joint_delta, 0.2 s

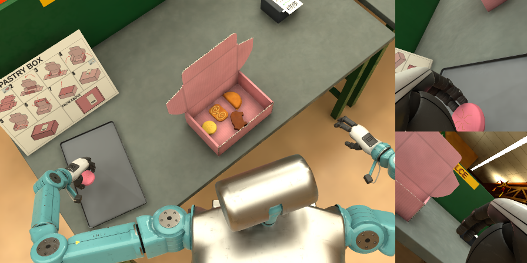R joints -37 78 18 124 153 -3 -87, 447 -298 130, 46 33 -82, 67 47 57, 60, tips 15 9 124, 21 84 125, 5 84 125. L joints 80 111 -99 96 128 -37 -58, 317 582 80, -3 0 -100, -94 33 3, 49, tips 15 -15 124, 22 -78 126, 4 -79 125. Torso joints 266. Base. Camera -154 96 1527, 40 6 -91, 1 -100 -6

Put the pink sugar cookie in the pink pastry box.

R506499493498500500499501t500500500i500500500m500500500 L426465628576332433750484t500487498i500509499m500505499 B500500500
